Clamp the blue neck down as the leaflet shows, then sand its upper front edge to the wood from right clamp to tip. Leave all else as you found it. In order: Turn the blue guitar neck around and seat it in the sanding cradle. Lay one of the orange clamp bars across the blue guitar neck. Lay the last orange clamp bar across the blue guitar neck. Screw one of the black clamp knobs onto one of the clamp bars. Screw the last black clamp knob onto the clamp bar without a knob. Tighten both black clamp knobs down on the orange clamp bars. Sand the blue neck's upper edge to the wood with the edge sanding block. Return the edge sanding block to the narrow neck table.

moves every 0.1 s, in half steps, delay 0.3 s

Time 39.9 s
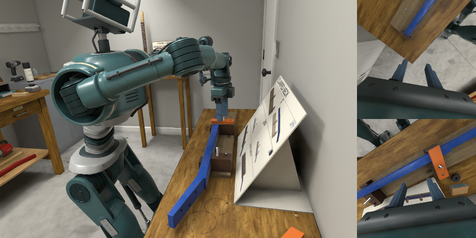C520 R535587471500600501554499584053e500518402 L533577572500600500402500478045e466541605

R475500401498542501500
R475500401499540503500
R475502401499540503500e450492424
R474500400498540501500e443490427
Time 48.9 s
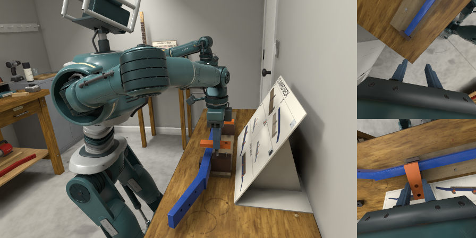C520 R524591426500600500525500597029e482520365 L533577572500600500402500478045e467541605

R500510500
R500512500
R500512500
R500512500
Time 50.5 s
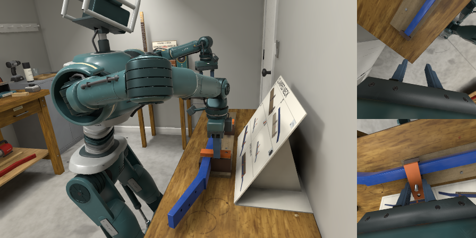C520 R524600426500600500525500597029e484524366 L533577572500600500402500478045e467541605

hold
hold
hold
hold
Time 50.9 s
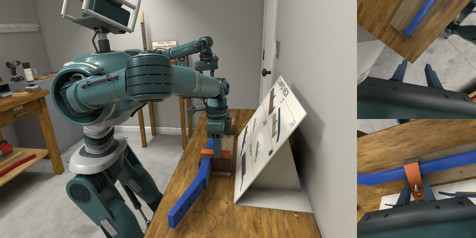C520 R524600426500600500525500597029e483523366 L533577572500600500402500478045e466541605

R500500500500500500521
hold
hold
hold
hold
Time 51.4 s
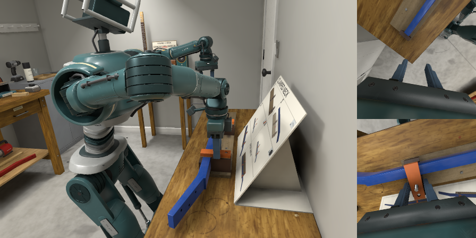C520 R524600426500600500525500597039e483523366 L533577572500600500402500478045e467541605

hold
R500472500
R499446494500496500506
R500442467500484500500
R502460436499468503500
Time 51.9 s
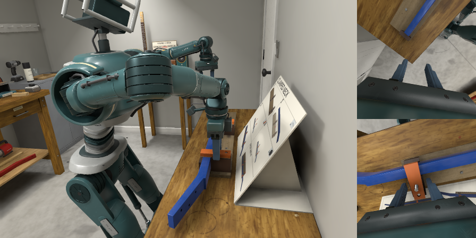C520 R524598426500600500525500597050e483523366 L533577572500600500402500478045e467541605

R503486411499452503500
R503508400500442500500
R500518394500438500500
R500520394500438500500
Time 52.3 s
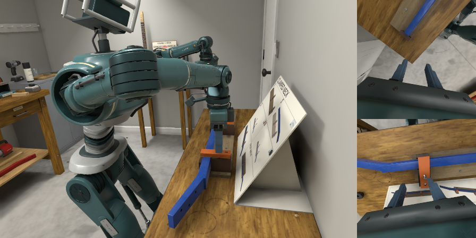C520 R524589417500600500509500600056e478520361 L533577572500600500402500478045e467541605

R503518395498438501500
R503518395498436501500
R503518395500436500500
R502518394500436500500
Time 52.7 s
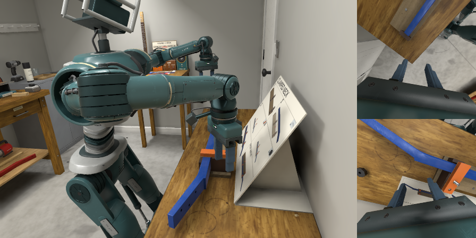C520 R524593395500600500466500594056e466526351 L533577572500600500402500478045e466541605

R501518396498438501500e467512484
R501518396498438501500e473508488
R504518397500436500500
R502518398500438500500
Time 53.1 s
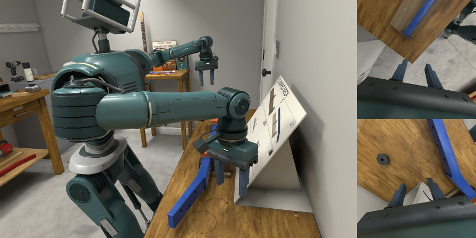C520 R525596373500600500428500570056e457531345 L533577572500600500402500478045e466541605

R501514414500448500500
R502510436498460501500
R502506466498478501500
R501502488
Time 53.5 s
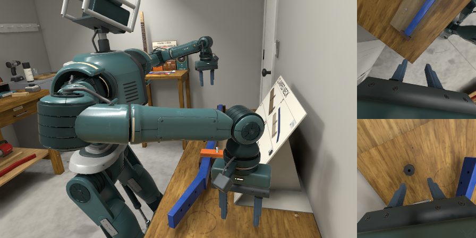C520 R525600352500600500406500533056e452534343 L533577572500600500402500478045e466541605

hold
R500498500499500498500
hold
R500500500
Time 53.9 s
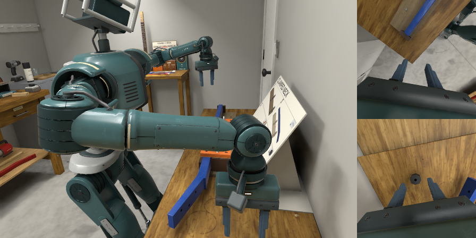C520 R525601346500600500402500520056e451535343 L533577572500600500402500478045e466541605

hold
hold
R504518505501490502500
R508536507501482502500
R507550506501484502500
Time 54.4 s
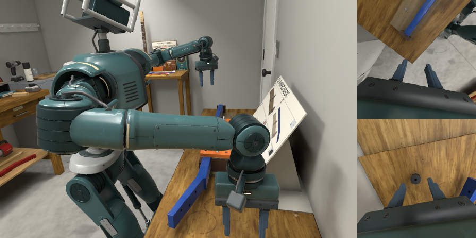C520 R525601346500600499402500520056e451535343 L533577572500600500402500478045e466541605

R503550503500492500500
R500544500
R500532500
R500516500
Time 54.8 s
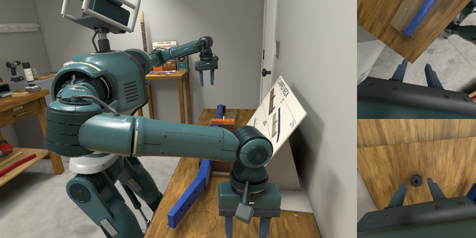C520 R527609347499600500401499510056e453537344 L533577572500600500402500478045e466541605

hold
R500500500
R500500500500500500460
R500500500500500500460
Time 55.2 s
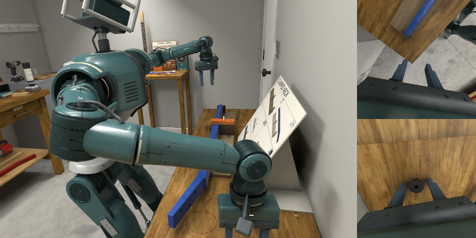C520 R527614347499600500400499510056e455539344 L533577572500600500402500478045e466541605

R500500500500500500460
R500500500500500500460
R500500500500500500467
hold
hold
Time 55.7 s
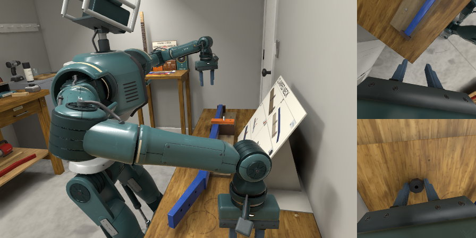C520 R527614347499600500400500510033e455539344 L533577572500600500402500478045e466541605

hold
R501470502
R501440506502496499500
R502430528502478499500e496474500
R502442552501456502500e499474503
R504460573499438503500e514480507
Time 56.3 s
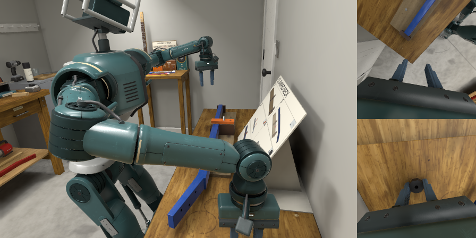C520 R527610347500600500400500510032e453537343 L533577572500600500402500478045e466541605

R503476580500428500500
R502486582500422500500
R502486582500422500500
R503486584501422502500
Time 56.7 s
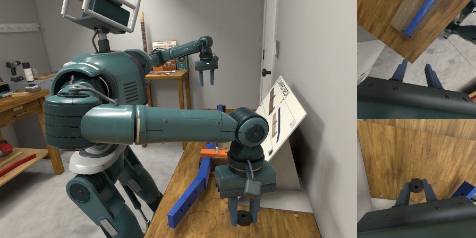C520 R527600356500600500402500482032e454534344 L533577572500600500402500478045e467541605

R505486583503422501500
R503486584501422502500e535486519
R502486582500422500500e536484521
R503484584500422500500e537486523
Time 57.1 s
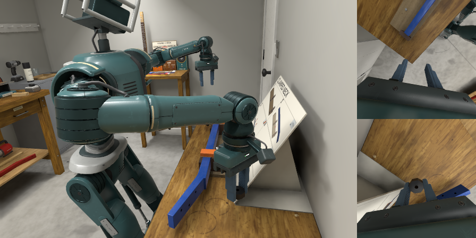C520 R528597373500600499426499432032e459532346 L533577572500600500402500478045e466541605

R505484583503422501500e540488526
R504484582501424502500
R502486582500422500500
R503488584500422500500
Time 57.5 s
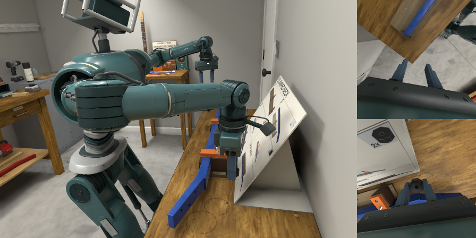C520 R528594391500600499475499403032e466530350 L533577572500600500402500478045e467541605

R506488581502424499500
R507492569503436501500
R507496549501454502500
R506498528500474500500
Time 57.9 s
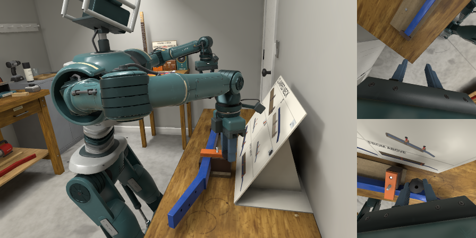C520 R529591408500600499530499405032e475528357 L533577572500600500402500478045e467541605

hold
hold
hold
hold
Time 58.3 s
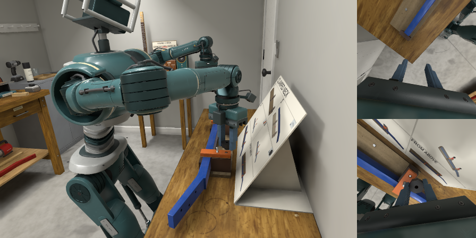C520 R530590419500600499562500421032e482528363 L533577572500600500402500478045e466541605

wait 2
R491500509e498490501
R480500520
R471498528
R470500531
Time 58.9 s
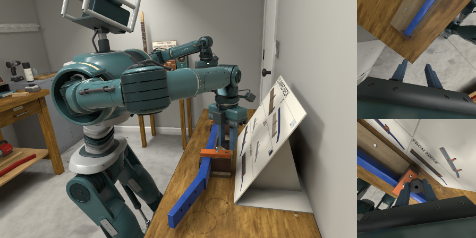C520 R530590419500600500562500422032e482528363 L533577572500600500402500478045e466541605

R478504523
R490506511
R496506502
hold
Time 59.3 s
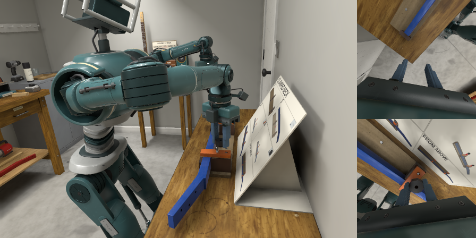C520 R525590425500600499562499422032e483526364 L533577572500600500402500478045e467541605

R500500500
hold
R500500500
R500504500
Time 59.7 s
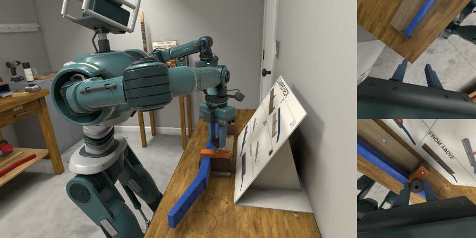C520 R524591426500600500562500421032e483527364 L533577572500600500402500478045e467541605

R500508500
R500510500
R500510500
R500514500
R500518500
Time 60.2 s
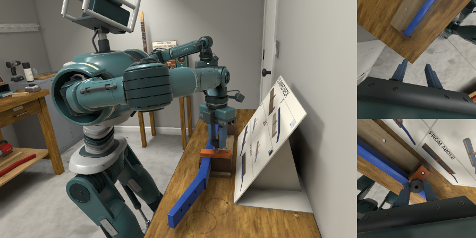C520 R524591426500600499562499421032e483527364 L533577572500600500402500478045e467541605

R502500499
hold
hold
hold
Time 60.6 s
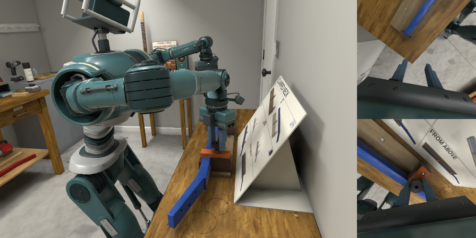C520 R524593426500600499562500422032e483528364 L533578572500600500402500478045e466541605

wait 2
R501500502
R501504502
R501506502
R500508500
R500508500
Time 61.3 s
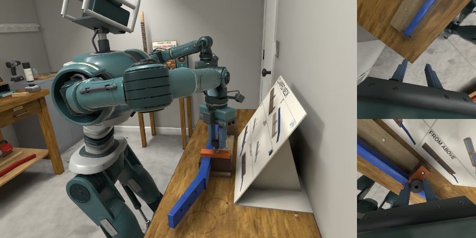C520 R524592426500600500562500421032e483527364 L533577572500600500402500478045e467541605

R501508502
R501508502
R501508502
hold
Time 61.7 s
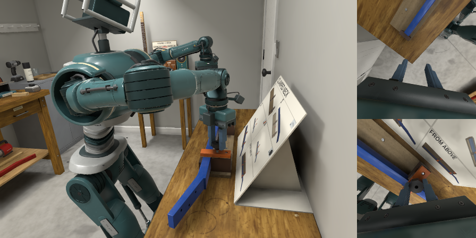C520 R524593426500600499562500421032e483528364 L533577572500600500402500478045e467541605

R501504502
R503504501
R503506501
hold
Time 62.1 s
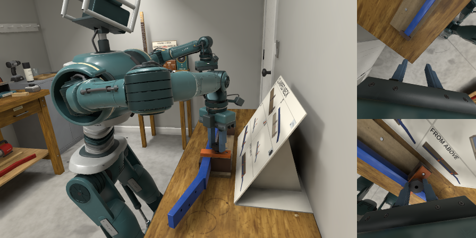C520 R524594426500600499562500421032e483529364 L533577572500600500402500478045e467541605

hold
R501508502
hold
R500506500
hold
hold
R500508500
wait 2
R499506498
hold
R498508501
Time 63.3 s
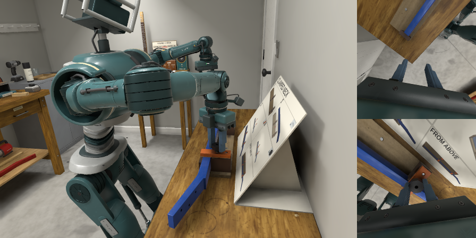C520 R524594426500600499562500421032e483529364 L533577572500600500402500478045e466541605

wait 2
R499508503
R502508504
R501506502
R503506501
R503508501
R504508500
R504506498
hold
R503508497
hold
R500506496
hold
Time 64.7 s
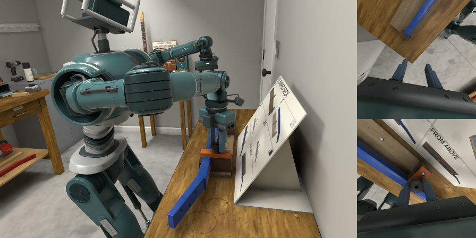C520 R524594426500600499562500422032e483529364 L533577572500600500402500478045e466541605

R498508496
hold
R497508497
R495508498
hold
R494508501
R495508502
hold
R495508504
R496508506
R497508508
R499508507
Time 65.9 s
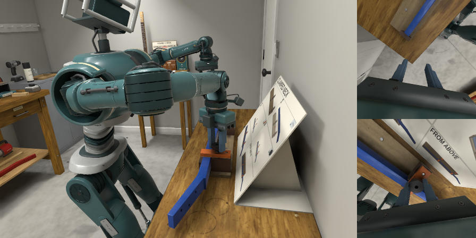C520 R524594426500600499562499421032e483529364 L533577572500600500402500478045e467541605

R501508506
R501506508
R504506509
R505508506
R504506505
R503506501
R502506499
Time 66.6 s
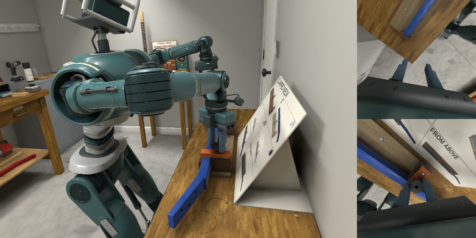C520 R524594426500600499562499421032e483529364 L532577572500600500402500478045e467541605

R500506496
R498506495
hold
R496508495500502500500
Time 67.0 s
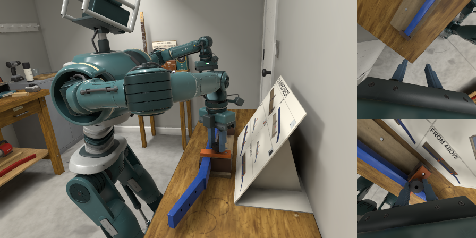C520 R524594426500600499562499421032e483529364 L533577572500600500402500478045e466541605

hold
R497508497
R498508495
R496508491
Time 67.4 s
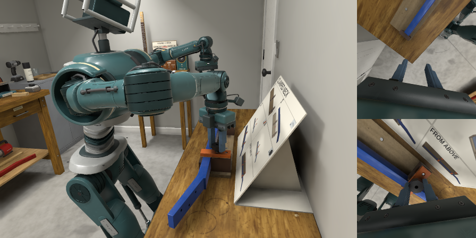C520 R524595426500600499561499421032e483529363 L533577573500600500402500478045e466541605

R494508492
R493508490
R494510487
hold
R496510491
R498510495
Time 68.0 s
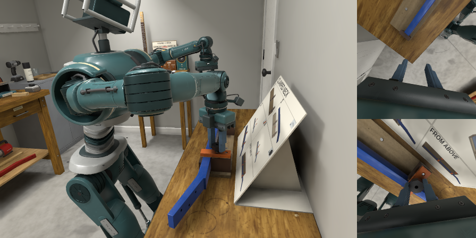C520 R524595426501600500561500421032e482529363 L533578573500600500402500478045e466541605

R498510496
R499506498
R500504500
R501502502
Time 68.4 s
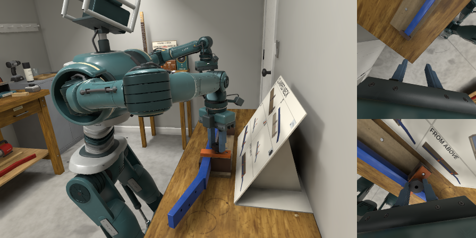C520 R524595426501600500561500421032e483529363 L533577572500600500402500478045e467541605

R499504503
R499506503498498501500
hold
R498506501
R496508502
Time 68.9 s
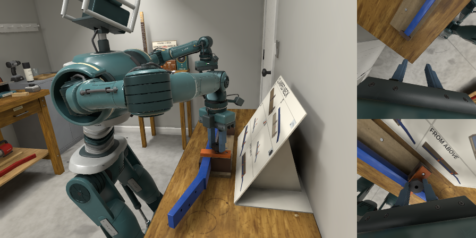C520 R524595426501600500561499421032e483529363 L533577572500600500402500478045e467541605

R495508502
hold
R492506501
R488508503
R486508504
R485508505
R486508504
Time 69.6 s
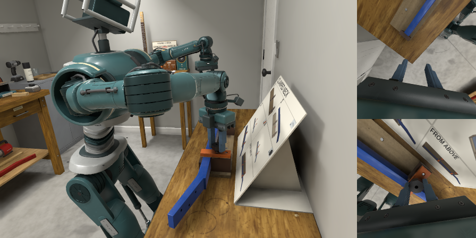C520 R524595426501600500562499421032e483529363 L533577572500600500402500478045e467541605

R490508502499498503500
R495508502502498504500
R496506502
R498504501
R500502500
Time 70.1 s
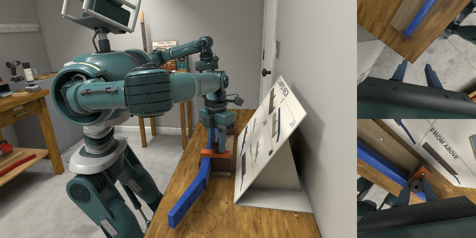C520 R524595426501600500562499421032e483529363 L533577572500600500402500478045e467541605

R501500497
R501502497501502502500
R501506497
R501508497
R501510497
hold
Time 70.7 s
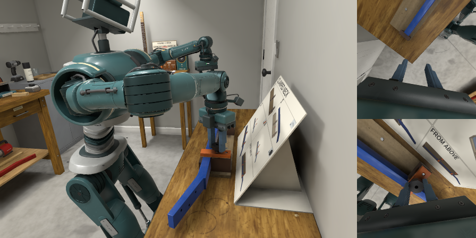C520 R524595426501600500562500422032e483529363 L533577572500600500402500478045e466541605

R500508500
hold
R501508502
R500508504
hold
R501508508
R500506511
R501506513
hold
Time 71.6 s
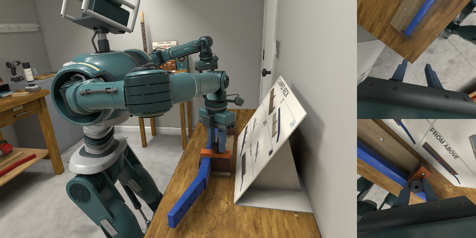C520 R524595426501600500561499421032e483530363 L533577572500600500402500478045e467541605

R500504511
R501500506501498502500
R499500503
R497502499
R497504497
R497506497
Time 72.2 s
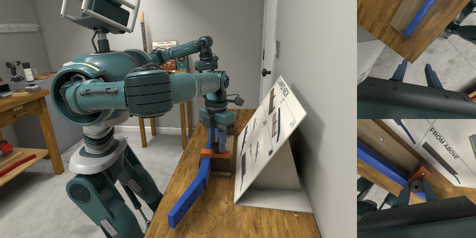C520 R524595426500600500562500421032e483530364 L533577572500600500402500478045e466541605

R497508497501500502500
hold
R498508496
hold
R499508498
hold
